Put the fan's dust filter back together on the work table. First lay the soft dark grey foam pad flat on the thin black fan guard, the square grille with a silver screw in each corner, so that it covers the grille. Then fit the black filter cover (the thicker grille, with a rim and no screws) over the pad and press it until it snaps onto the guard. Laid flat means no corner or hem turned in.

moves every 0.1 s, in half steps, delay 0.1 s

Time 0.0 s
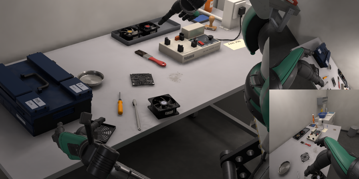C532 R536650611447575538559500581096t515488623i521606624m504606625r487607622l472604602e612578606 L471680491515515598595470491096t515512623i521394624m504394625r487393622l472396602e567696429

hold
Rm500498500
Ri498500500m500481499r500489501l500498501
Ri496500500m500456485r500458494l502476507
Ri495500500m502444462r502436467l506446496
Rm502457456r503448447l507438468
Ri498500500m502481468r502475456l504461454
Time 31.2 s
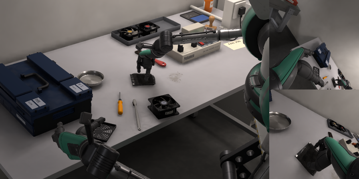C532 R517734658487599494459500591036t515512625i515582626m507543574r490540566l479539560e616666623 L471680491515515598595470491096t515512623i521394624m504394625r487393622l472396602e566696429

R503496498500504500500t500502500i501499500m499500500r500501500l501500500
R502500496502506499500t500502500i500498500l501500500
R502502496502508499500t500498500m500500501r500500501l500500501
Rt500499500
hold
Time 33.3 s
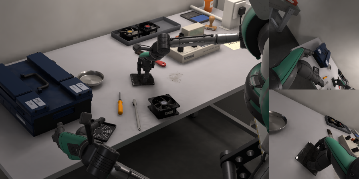C532 R516737658486599494468501595036t515512624i515582625m506543575r490540566l478539560e613670621 L471680491515515598595470491096t515512623i521394624m504394625r487393622l472396602e566696429

hold
Ri500501501
Rt500498500i501502501
R499504503502506499500t500497500
R498504504504510499500
Ri500502500
R499502503500504500500
hold
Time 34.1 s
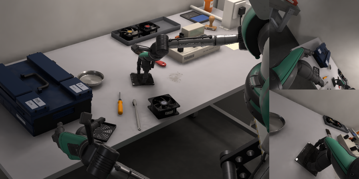C532 R516737659486599496472500596039t515509624i516584625m506543575r490540566l478539560e612671620 L471680491515515598595470491096t515512623i521394624m504394625r487393622l472396602e566696429

Ri499501500
hold
Rt500501500
Rt500501501
R500498500t500498500i499503500
R500494500
R502492499t501497500i500503500
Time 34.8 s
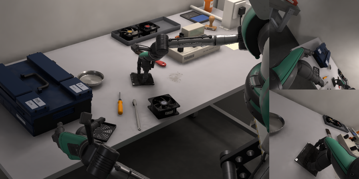C532 R516737659486599496473500596041t515508624i514586625m506543575r490540566l478539560e612671621 L471680491515515598595470491096t515512623i521394624m504394625r487393622l472396602e566696429

R502488499t500499500i501500500
R502486499500498500500t500505500i501496500
R499486498500492500500t500505500
R501492497500482500500i500495500
R502498496502472499500m500500499r500500499
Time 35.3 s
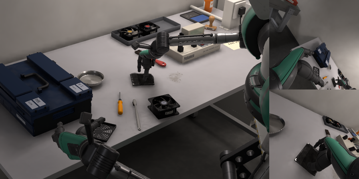C532 R516734658486599496467500594036t515512624i515583625m506543575r490540566l478539560e614669622 L471680491515515598595470491096t515512623i521394624m504394625r487393622l472396602e566696429

R504500495500468500500t500506500i500493500m500500498r500500498l500500498
R502498496500468500500t500499500i500499500m499500500r500500499l501500500
R502500496500474500500t500504500i500495500m500500499l500500499
Rt500498500i500502500m500500501r500500501l500500501
R502500499500496500500
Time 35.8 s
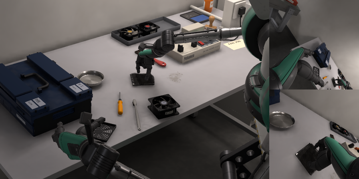C532 R517734657488599494447499585031t515515624i515578626m506543573r490540565l478539559e617664624 L471680491515515598595470491096t515512623i521394624m504394625r487393622l472396602e566696429

hold
hold
R500500500t500499500i500502500
R500506500497500499500
R499512498i500501500
R501516497497500499500
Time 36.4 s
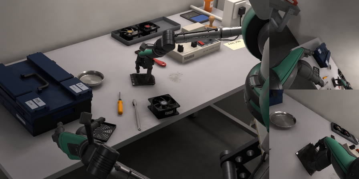C532 R517735657488599492447500585035t515512624i515582625m506543574r490540566l478539560e617664624 L471680491515515598595470491096t515512623i521394624m504394625r487393622l472396602e566696429

R502516499
R502512499
R500508500
R498508501
R496506501499498498500
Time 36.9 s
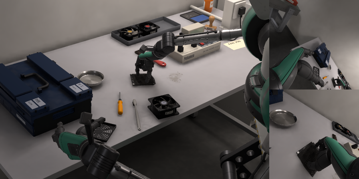C532 R516737657488599492447500585035t515512624i515581625m506543574r490540566l478539560e616666623 L471680490515515598595470491096t515512623i521394624m504394625r487393622l472396602e566696429

R497504502
R499504506
R500504507i500501500
R500504507500502500500
R501504504500506500500
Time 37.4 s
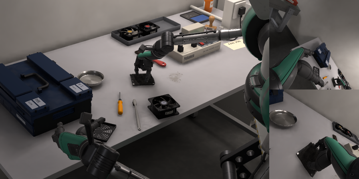C532 R516737658488599492446500584035t515512624i515581625m506543574r490540566l478539560e615666623 L471680491515515598595470491096t515512623i521394624m504394625r487393622l472396602e566696429

R501502502500508500500
R503502501499508498500
R503502501499508498500
Ri499501500
R502504499
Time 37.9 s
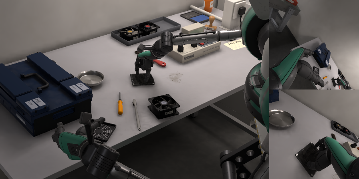C532 R516737659488599493451501587036t515512624i515582625m506543574r490540566l478539560e615667623 L471680491515515598595470491096t515512623i521394624m504394625r487393622l472396602e566696429

hold
hold
R500496500t500498499i500503500
R500492500
R500488500t500498500
R500486500t500497500i500502500
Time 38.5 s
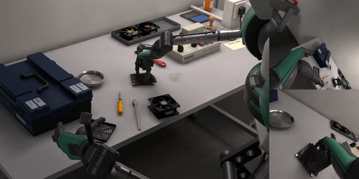C532 R516736659488599492451501587038t515510624i515584625m506543574r490540566l478539560e615666623 L471680491515515598595470491096t515512623i521394624m504394625r487393622l472396602e566696429

R500484500t500498501
R500486500500496500500
R501490497500486500500i501500500
R499494496500474500500
R501498494500466500500
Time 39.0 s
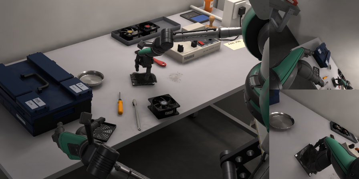C532 R516733658489599492446501584041t515508625i515586625m506543574r490540566l478539560e616663624 L471680491515515598595470491096t515512623i521394624m504394625r487393622l472396602e566696429

R499498496500464500500
R499500496500466500500
R499498496500470500500
R501500497498480501500
hold
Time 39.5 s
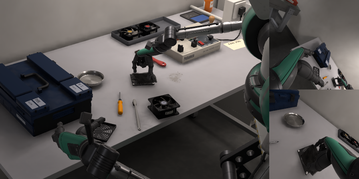C532 R516733657492599489424500565041t515508625i515586625m506543574r490540566l478539560e617658626 L471680491515515598595470491096t515512623i521394624m504394625r487393622l472396602e566696429

hold
hold
R502492499500502500500t500503500i500497500
R503486501500504500500i500495500m500500499r500500499l501500499
R505488504502514499500t500500499i500498500m500501500r500501500l501500500
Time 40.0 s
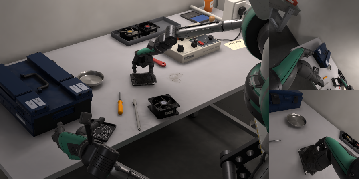C532 R516731657491599489425500566037t515510625i515582625m506544574r490540566l479539559e618657627 L471680491515515598595470491096t515512623i521394624m504394625r487393622l472396602e566696429

R509494506502524499500t500500499i500498500m500500501r500501500
R512498507501530502500t500505500i500494500m500500499r500500499l500500499
R512498507501532502500t500502500i499500500m500499500r500499500l500499500e508512494
R510502508501526502500l500500501
R506506506500520500500i500504500m500500501r500500501l500500501
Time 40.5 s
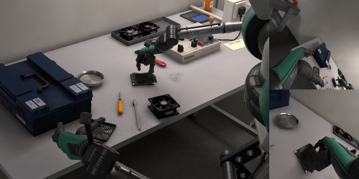C532 R518731659488599492441499581035t515512624i515581625m506543574r490540566l479539559e619660625 L471680491515515598595470491096t515512623i521394624m504394625r487393622l472396602e566696429

R504512502
R503514501
R502510499
hold
hold
